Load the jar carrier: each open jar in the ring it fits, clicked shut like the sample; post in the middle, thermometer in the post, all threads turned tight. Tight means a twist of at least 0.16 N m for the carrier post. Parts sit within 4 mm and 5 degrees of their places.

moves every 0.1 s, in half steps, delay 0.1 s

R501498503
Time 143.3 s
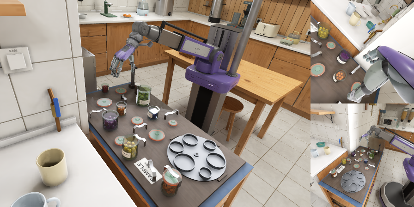C533 R476605478500600500436500423093t515490622i521603619m504605623r487605619l472601598e510562516

hold
Ri501500500r500493502l500498501
Ri502500500m501500500r500464501l501481507
Rm502500500r501442485l504457503
Ri502500500m502500500r503438464l509439482
Rr504460461l509450468
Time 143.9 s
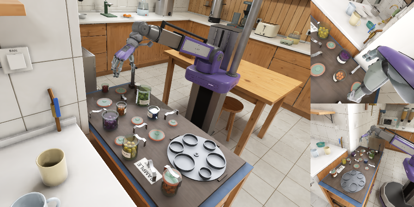C533 R476605478500600500436500423093t515490622i523603619m505605623r487572621l473583605e510562516

Rr503483471
Rr501495487l503492483
Rl502499495
R500494500r500499497l501499498
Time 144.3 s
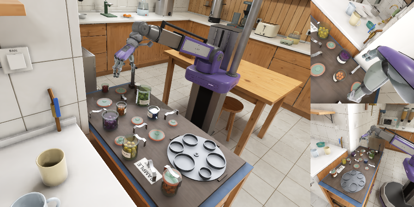C533 R476605478500600500436500423093t515490622i524603619m506605623r491532581l481533574e510562516

R500482500l501500498e498484499
R501466503e500468500
R501454503e500456500
R501444503e500448500
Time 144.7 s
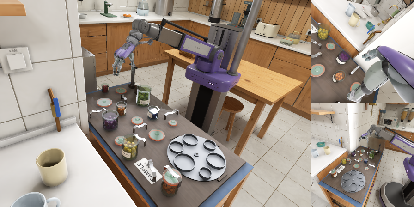C533 R476601478500600500436500423093t515490622i524603619m506605623r491531578l481532571e510559516

R501448503e500452500
R501458503e498460499
R500460500e500460500
R500462500e500462500
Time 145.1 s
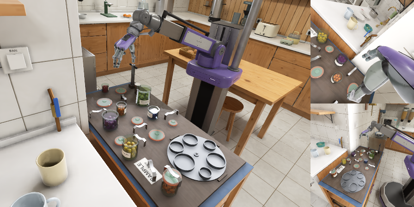C533 R476591478500600500436500423093t515490622i524603619m506605623r491531578l481532571e510549516

R499466502e500466500
R501462503e500464500
R501458503e499460502
R501462503e500464500
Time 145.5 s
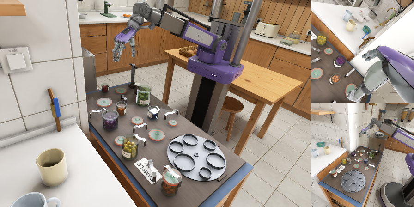C533 R476584478500600500436500423093t515490622i524603619m506605623r491531578l481532571e510541516

R501478503e501476503
hold
hold
hold
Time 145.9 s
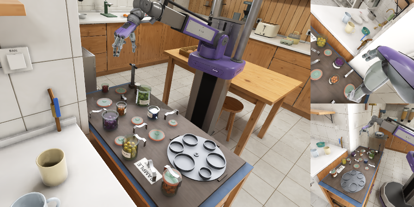C533 R476579478500600500436500423093t515490622i524603619m506605623r491531578l481532571e510536516

hold
hold
R488508517500504500500t500502500i500499500m500499500
R475520537500508500500t500505500i500496501m500495500
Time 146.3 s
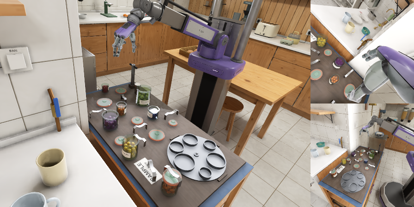C533 R476579478500600500436500423093t515490622i524603619m506605623r491531578l481532571e510536516

R458536560500512500500t500508500i500493502m500492500
R447546573500514500500t500510500i500491503m500489500
R441552583500516500500t500511500i500491503m500489500
R439552587499518502500t500505500i500491502m500495500
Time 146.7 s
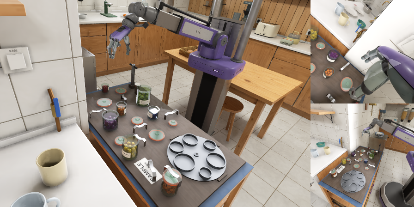C533 R466587491500600500430500429081t515499622i524595622m506596623r491531578l481532571e505542524

R440552585501518503500t500504500i500498501m500495500
R440554585502518501500t500503500i500497501m500496500
R441560581502518501500
R444566576500516500500
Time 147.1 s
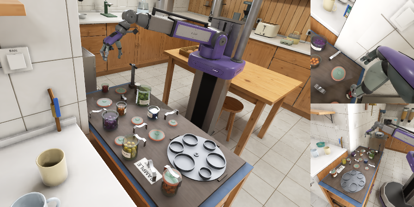C533 R453599508500600500421500439069t515505622i524590623m506589623r491531578l481532571e497552537

R449578569500514500500t501515499i499491501m500492499r500499497l501499498
R458586560501514503500t500501500i500499500m501500500r500500499l501500500
R467598549501512503500t500508499i500497500m500496499r500500499l501500499
R475604537502508501500t499493500i500504499m500504500r500501501l501501501
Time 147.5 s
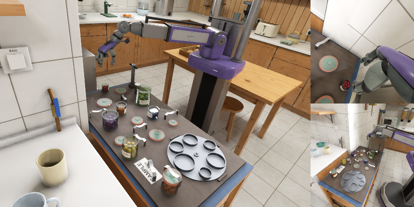C533 R443616522500600500415500447057t516513622i524585623m506585623r491531577l482532570e489565547

R482606525
R491602516502504501500
R497580507
R500554504
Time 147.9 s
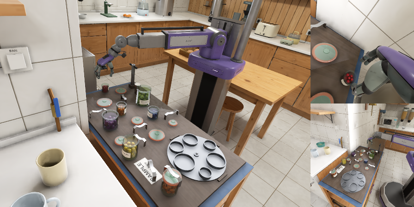C533 R439638527500600501413501450065t515508622i524588623m506588623r491532578l482533570e486584551

R501526503499500502500
R502508501
hold
hold
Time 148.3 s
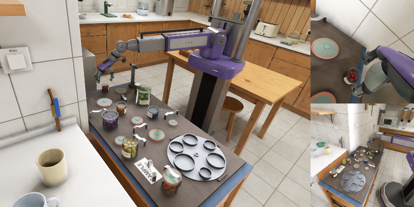C533 R439644527500600500413500450065t515507622i524588623m506588623r491532578l482533570e486590551

hold
hold
R502496501
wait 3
R500514500t500501500i500498500
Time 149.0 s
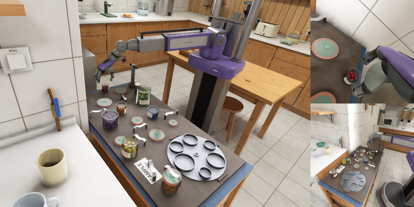C533 R439643527500600500413500450065t515507622i524588623m506588623r491532578l482533570e486590551

R499530502t501506500i500495501m500497500r500499499
R499544502t500501500i500498500m500498500r500499500
R501548503t500502500i500498500
R502540501t500508500i500496500m500496500r500499497l501499498
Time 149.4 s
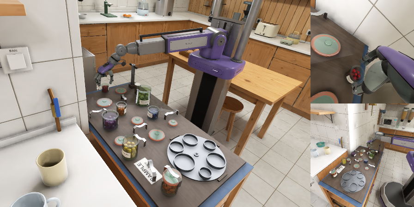C533 R439651527500600500413500450060t515510622i524584623m506586623r492531578l482533570e485595551

R502528501t500499500i500501500m500500501r500500499l500500501
R502514501t500498500m500501500l500500501
Rm500502500r500501501
hold
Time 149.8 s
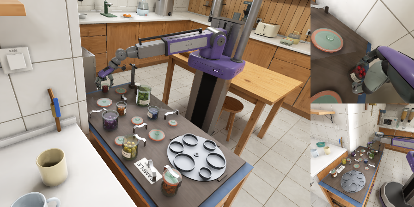C533 R439656527500600500413500450059t515511622i524585623m506585623r492531578l482532570e485601551

R500498500
hold
Rt500503500i500496500m500497500
Rt500505500i500495500m500495500
Ri500495500m500495500
Ri500495500m500495500
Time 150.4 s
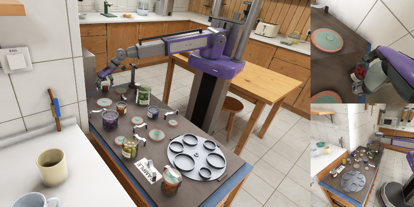C533 R439656527500600500413500450056t515512622i524582623m506583623r492532578l482532571e485601551

Ri500495500m500495500
Rt500501500i500495500m500495500
Rt500502500i500495500m500495500
Rt500503500i500495500m500495500
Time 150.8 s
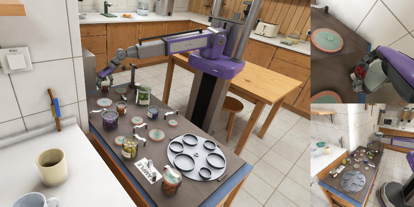C533 R439656527500600500413500450047t515515622i524576623m506577623r492532578l482532571e485601551

Rt500503500i500495500m500495500
Rt500504500i500499500m500495500
Rt500499500m500495500
Rt500502500i500498500m500499500
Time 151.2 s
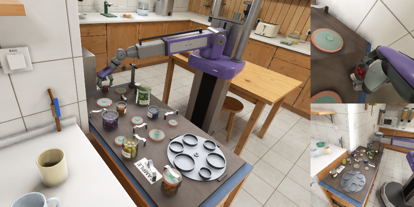C533 R439656527500600500413500450040t515517622i524573623m506572623r492532578l482532571e485601551

Rt501510498i499493499m500496498r500499498l501500499
Rt501520495i499489498m500492497r500499496l501499496
Rt502525493i499488497m500489496l502499496
Ri499489498r500499496l502499496
Rt502524494i499488498m500489497r500499496l502500496
Rr500499496l501499496
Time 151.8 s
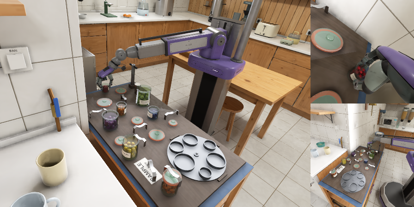C533 R439656527500600500413500450037t515518622i524571623m506570622r492531575l483531566e485601551

Rr500499496l501499496
Rr500499496l501499496
R502488501
R502472501r500499496l500500498
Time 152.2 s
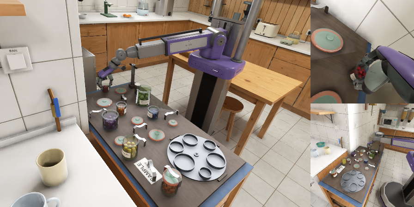C533 R439656527500600500413500450037t515518622i524571623m507570623r492529570l484530561e485601551

R502446501
R502422501m499489496r500499496l500501498
R511410490500498500500
R527408470500496500500
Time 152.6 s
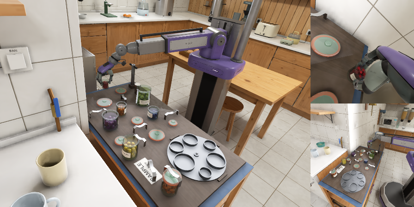C533 R439646527500600500413500450037t515518622i524570623m507570623r492528567l483530559e486592551

R547426449498492499500r500500497
R564454432498490499500
R574476419500488500500
R577490416500488500500
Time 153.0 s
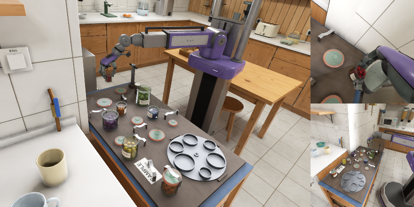C533 R448631518500600500416500446037t515518622i524570623m506570623r492528565l483531557e493580544

R577498416501488498500
R576504418499488497500
R575506417498488499500
R577506416498488499500
